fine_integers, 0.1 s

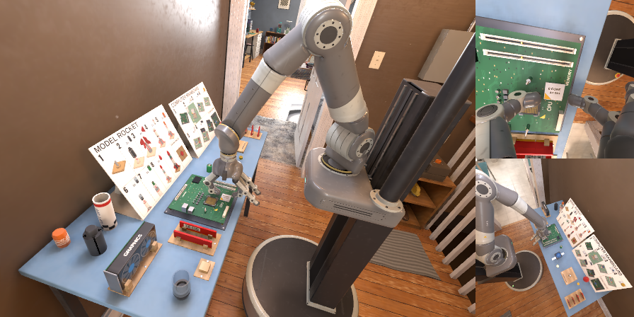R 441 102 40, -4 2 -100, -99 -10 4, 45, tips 0 -36 158, 30 124 157, 0 33 160, -30 124 157. Base. Camera 283 764 672, 16 -82 -55, -96 -26 11
44079,10235,4032,23192,-20966,-699,4520,0,-3553,15772,3034,12425,15681,0,3297,16047,-3034,12441,15732,0,0,0

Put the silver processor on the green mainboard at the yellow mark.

44083,10228,4321,25331,-18148,-560,4549,0,-3629,15780,3034,12374,15702,0,3308,16037,-3034,12368,15732,22,0,-3
